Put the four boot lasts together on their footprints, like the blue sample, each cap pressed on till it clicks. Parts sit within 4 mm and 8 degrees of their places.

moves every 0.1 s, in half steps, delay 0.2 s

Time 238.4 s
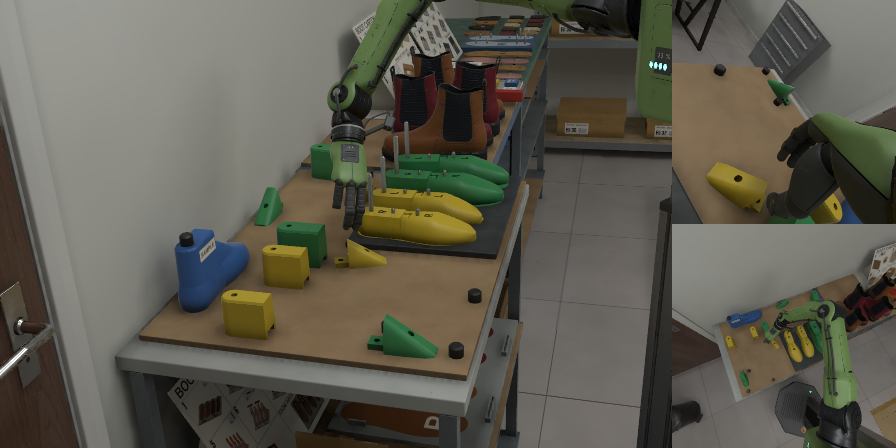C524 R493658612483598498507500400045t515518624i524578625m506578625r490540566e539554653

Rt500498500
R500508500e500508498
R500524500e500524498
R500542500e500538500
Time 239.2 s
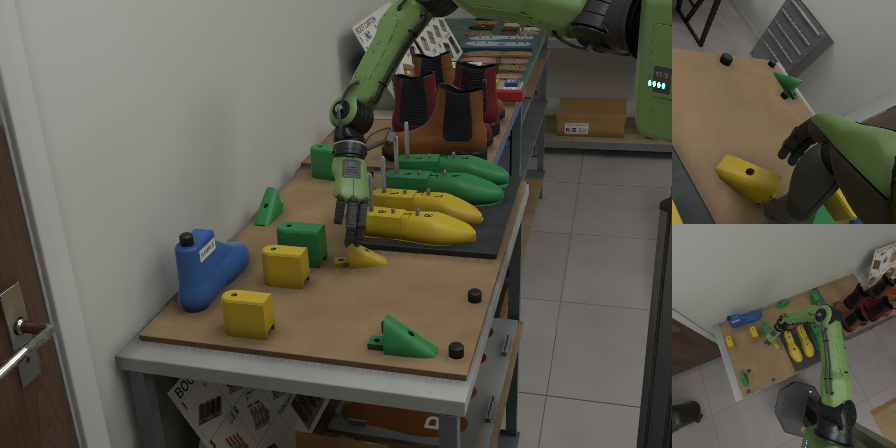C524 R493668612482598500506501400051t515514624i524580625m506580625r490540566e539564653

R498544498e500544500
R498534498e500540498
hold
hold
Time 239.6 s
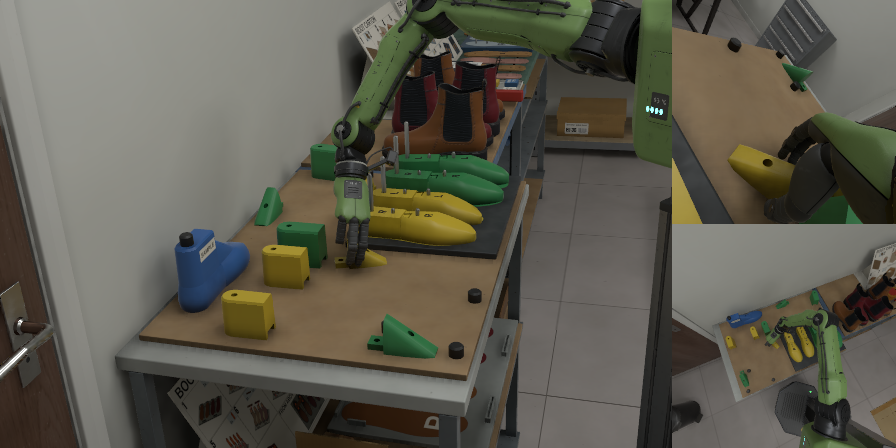C524 R493677612483598499507500400051t515514624i524580625m506580625r490540566e539574653

hold
R502500500
hold
Rt500505500i500496500m500496500
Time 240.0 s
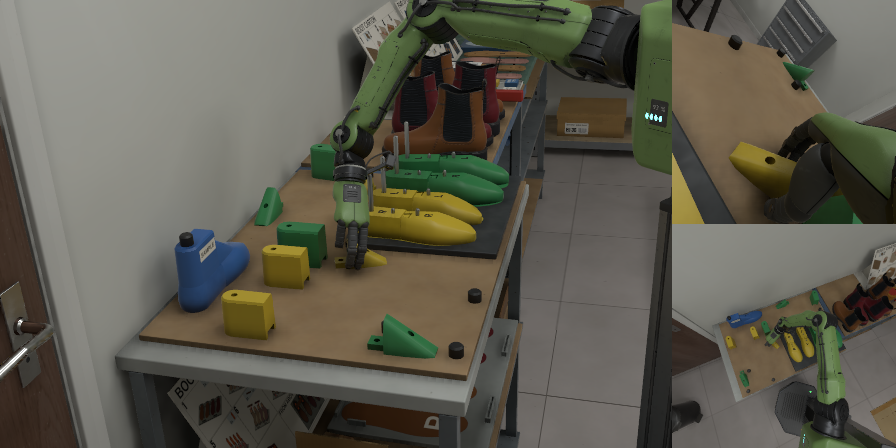C524 R493677612482598499507500400051t515514624i524580625m506580625r490540566e539574653

Ri500495500
Rt500505500i500495500m500496500
Rt500504500i500495500m500496500
Rt500504500i500495500m500496500
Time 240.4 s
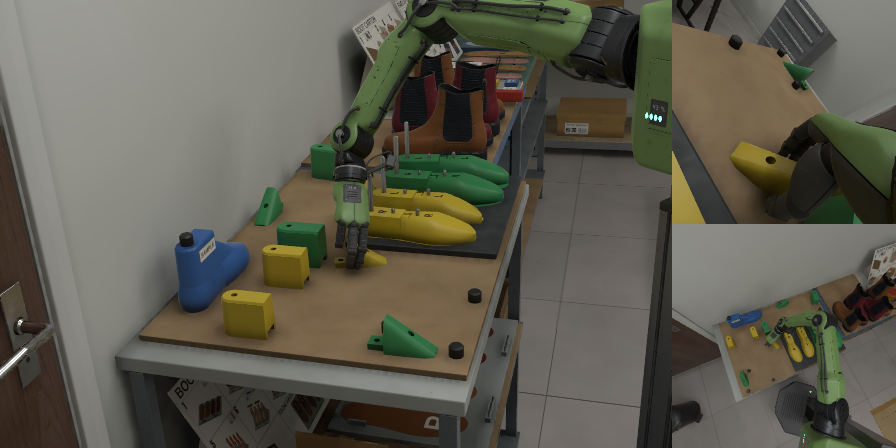C524 R493677612483598499507500400043t515518624i524575625m506576625r490540566e539574653

Rt500504500i500495500m500496500
Rt500504500i501500500m500496500
Rt500499500i500501500m500496500
Rt500499500m500496500
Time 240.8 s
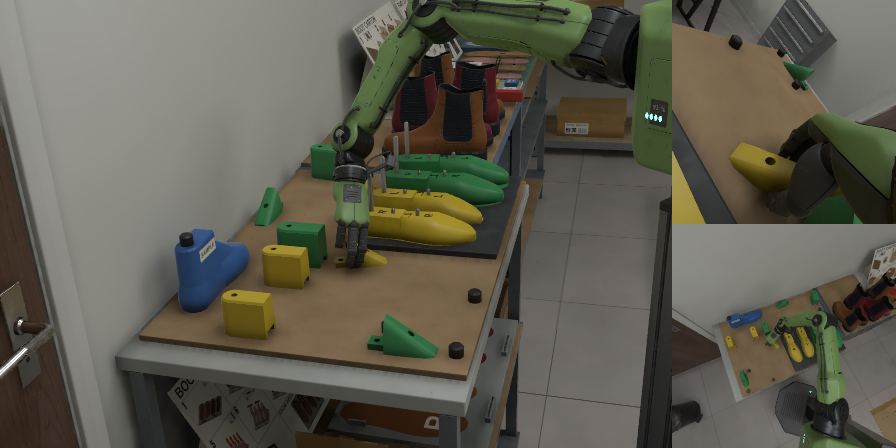C524 R493677612483598499507500400035t515522625i524571625m506571625r490540566e539574653

Rt501518496i499491498m500493498r500500499
Rt503536488i498482496m500487495r500500497
Rt505547478i497477493m499480491
Rr500500497
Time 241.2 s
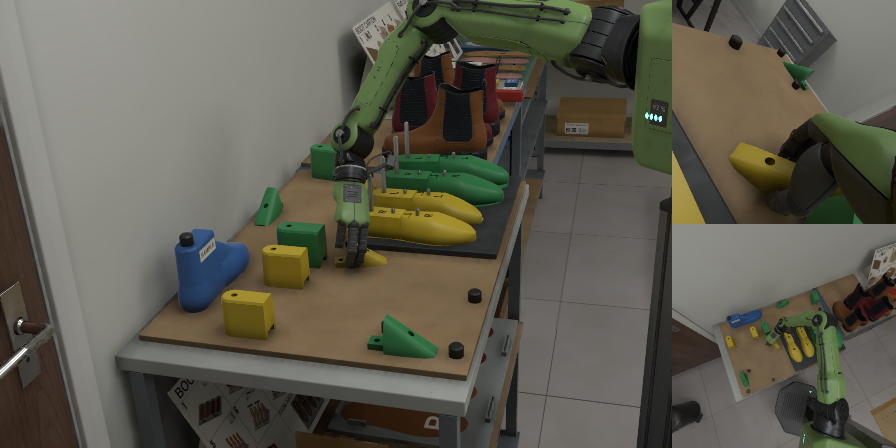C524 R493677612483598499507500400031t515524624i524570625m506570625r490540565e539574653

Ri497475492m499478490r500500497
Ri497472490m501482492
Rt507542480r500500497
hold
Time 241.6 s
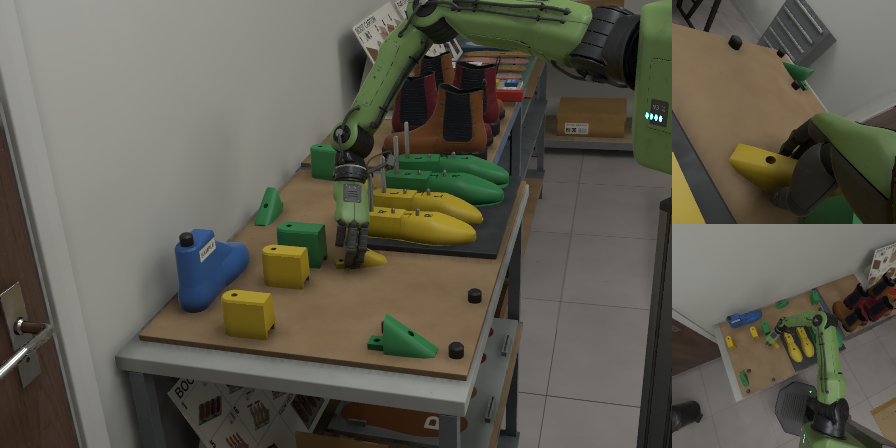C524 R493677612483598499507500400027t514527624i524571626m505566624r490540561e539574653

Rr500501497
R502496500
R502488500e500486500
R502476500t508542479r500501499e500474498
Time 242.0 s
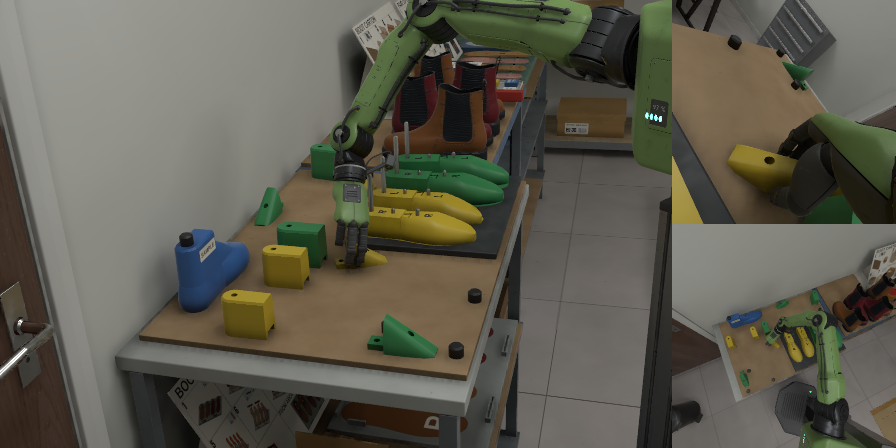C524 R493677612483598499507500400027t514527624i525571626m506567624r490541557e539574653

R502464500e500464498
R502452500e500456498
R502444500r500501499e500452498
R500440500e500452498
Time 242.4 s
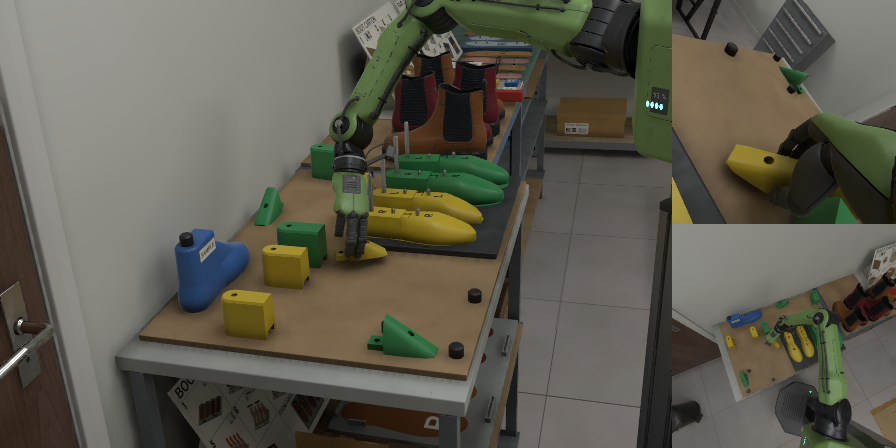C524 R493670612483598499507500400026t514527624i526571626m506566624r490542556e539567653

R502444500e500452498
R502448502e500454498
R504448501e500454500
R504448501502502502500e500454500
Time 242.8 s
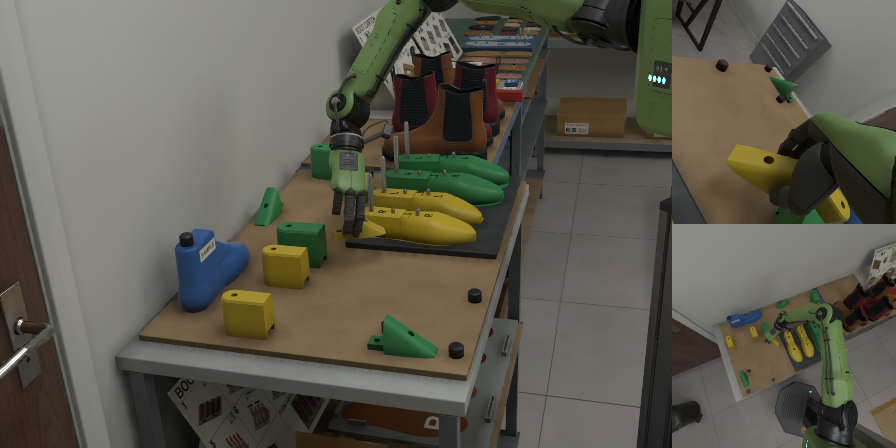C524 R492658612483599498507499400026t514527624i526571626m506566624r490543556e539556653

R504450501e500454500
R504450501e500454500
R504448501e500454500
R504448499t509542479i495471489e500454500
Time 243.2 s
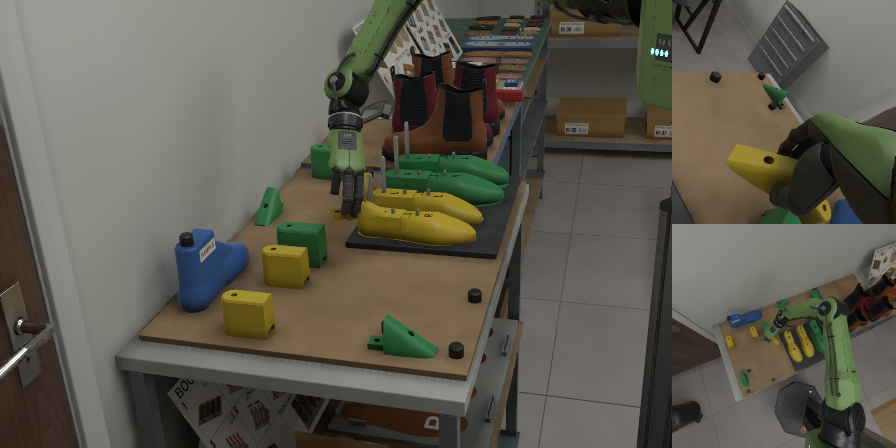C524 R493649612484599498507499400026t514527624i526571626m506566624r490543556e539547653

R504448499e500454498
R504450501e500454500
R504448501e500454500
R504450501m499484493e500454500
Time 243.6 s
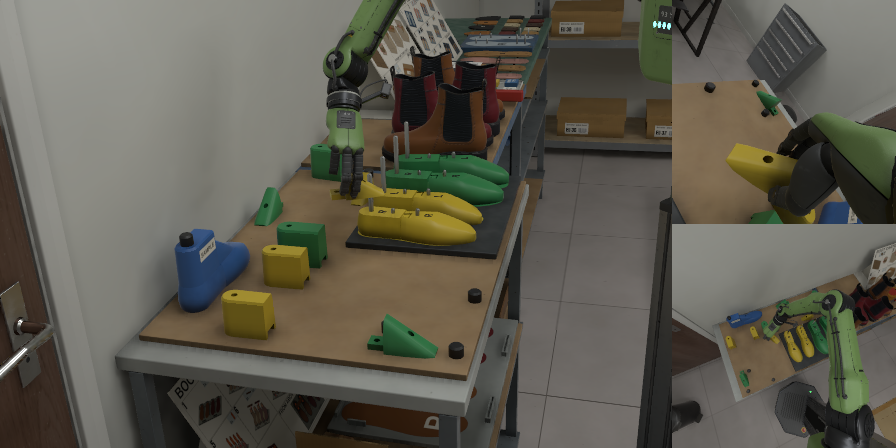C524 R493639612484599498507499400026t516527624i527571626m507566624r490543556e539536653

R504448501e500454498
R504448501e500454498
R504452501e500454500
R504460499e500456500
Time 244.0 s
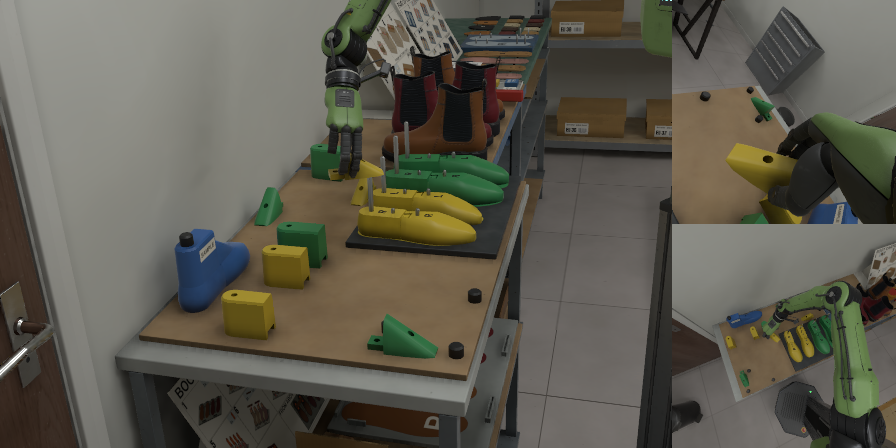C524 R493629612484599498507499400026t516527624i527571626m507566624r490543556e539527653

R504472499e500468500
R502486500e500484500
hold
hold
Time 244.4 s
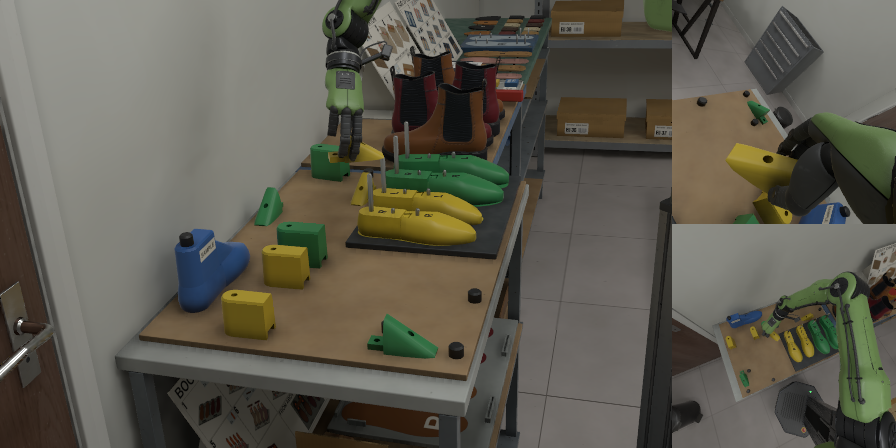C524 R493623612483598499507500400026t516527624i527571626m507566624r490543556e539520653

R516522509500510498500
R536544519498522498500
R557562530496528499500
R563566539496530499500
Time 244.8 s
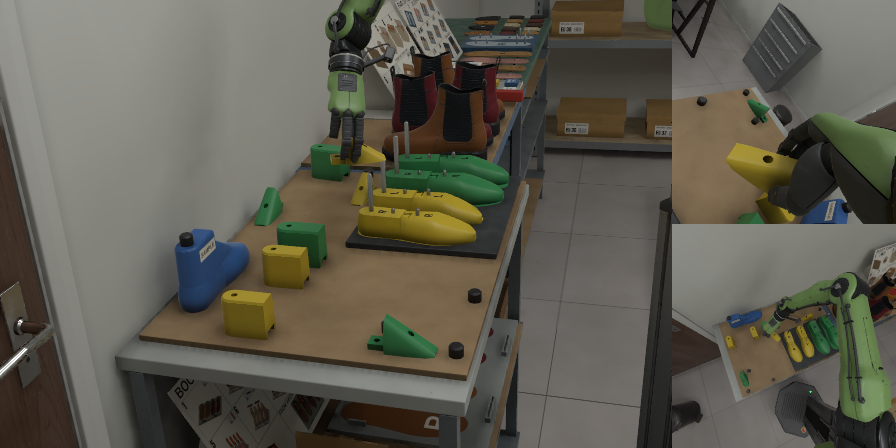C524 R497628614484599500499499400026t516527624i527571626m507566624r490543556e542523657

R563568551496532499500
R558568558496532501500
R557566560498532500500i494470488
R552560559500532498500
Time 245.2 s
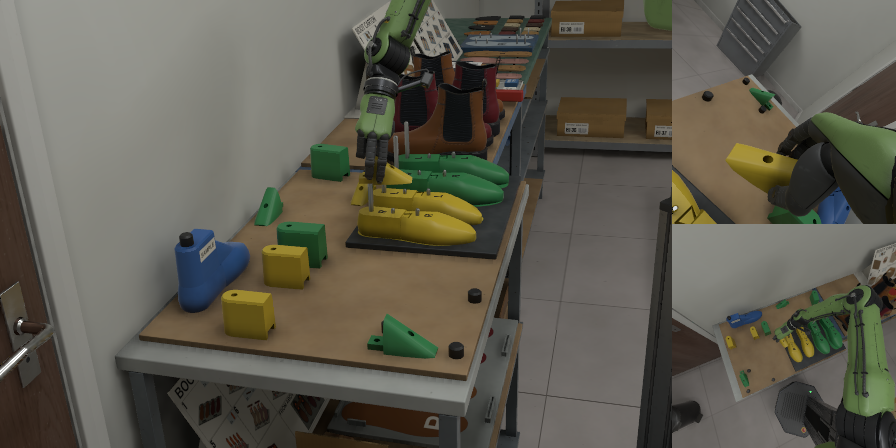C524 R509642624484599500477496403026t516527624i527571626m507566624r490543556e556536668

R541546545500526498500
R528530527500518498500
R514514511
hold
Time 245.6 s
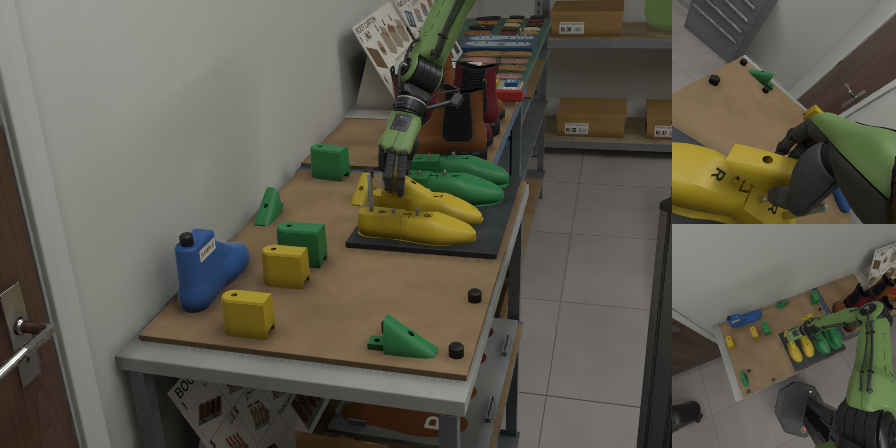C524 R518652634485599502459496409026t516527624i529570625m507566624r490543556e569545673

R500500500502500500500t508543479i491470488
hold
hold
R502504498500504502500i498470489m499486494
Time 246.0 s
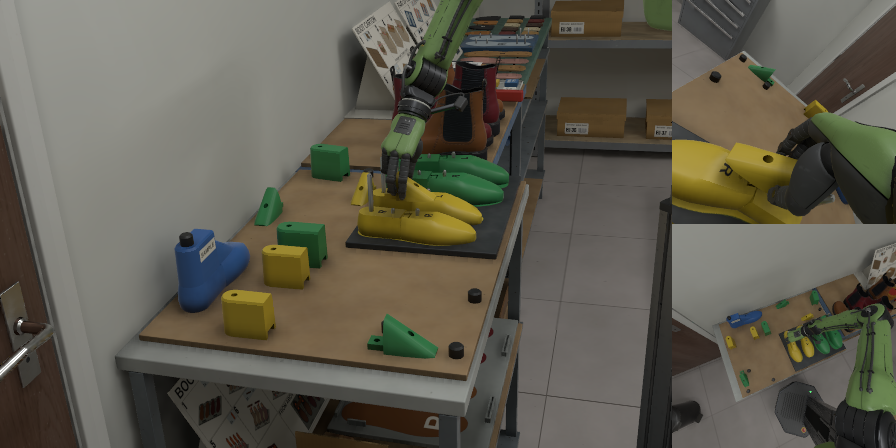C524 R519653634485599503458496409026t519527624i523571626m506565624r490543556e570546674

R502508498501506504500
R502506498499506504500t502543479
R500502498
Ri494469488
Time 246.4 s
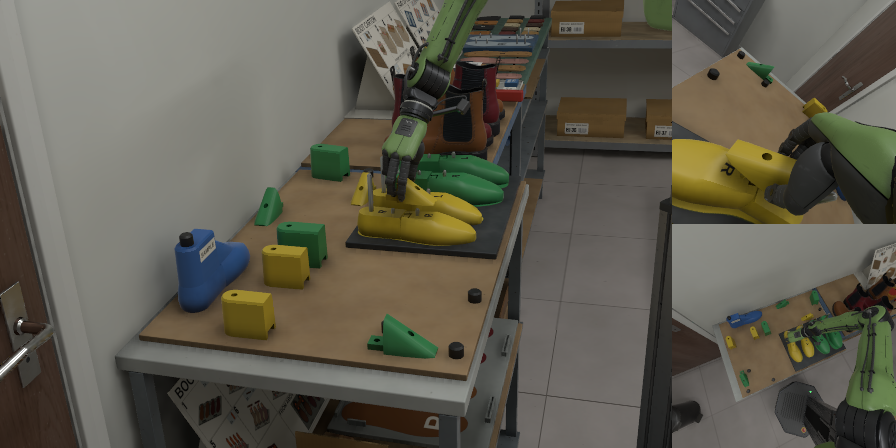C524 R519654634483599503455496411026t520526624i526571626m506565624r490543556e572548674

hold
R500498500500498500500
R498496500500492502500
R498492502501486504500
